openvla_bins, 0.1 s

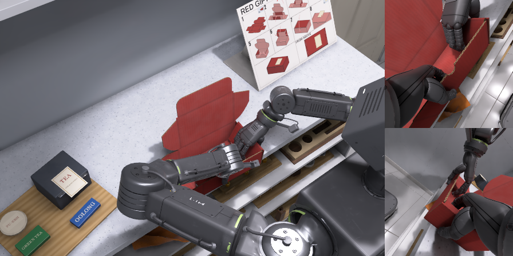R 176 76 1395, -5 64 77, -85 38 -37, 35, tips 13 16 104, 17 64 105, 4 64 105, -10 62 102, -23 63 92. L 87 158 1330, 7 77 63, 29 59 -75, 31, tips 18 -36 102, 17 -79 106, 3 -80 105, -10 -81 102, -23 -81 89. Base. Camera 2021, 1 -61 -79

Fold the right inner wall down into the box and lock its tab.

128 128 128 128 128 128 66 128 127 128 128 128 128 128 128 128 128 128 128 128 128 128 128 126 125 132 127 129 109 128 129 128 128 127 128 128 128 128 128 127 128 128 127 127 128 128 128
